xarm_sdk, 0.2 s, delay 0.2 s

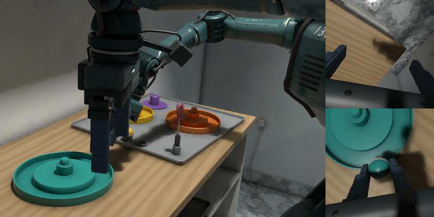R 571 -57 87, 35 24 -90, 57 -82 0, 34. L 454 380 276, 0 0 -100, 0 100 0, 110. Base. Camera 332 883 511, 10 -94 -33, -99 -13 7
right.set_servo_cartesian([570.6, -56.8, 86.7, -179.8, -25.3, 34.5])
right.set_gripper_position(261)
left.set_servo_cartesian([453.6, 380.3, 275.5, 179.9, 0.0, -180.0])
left.set_gripper_position(850)
base.move(0.0, 0.0, 0.0)

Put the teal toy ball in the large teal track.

right.set_servo_cartesian([571.1, -23.1, 89.2, -179.9, -29.9, 36.0])
right.set_gripper_position(0)
left.set_servo_cartesian([453.6, 380.2, 275.6, 180.0, 0.0, -180.0])
base.move(-0.1, -0.1, 0.0)
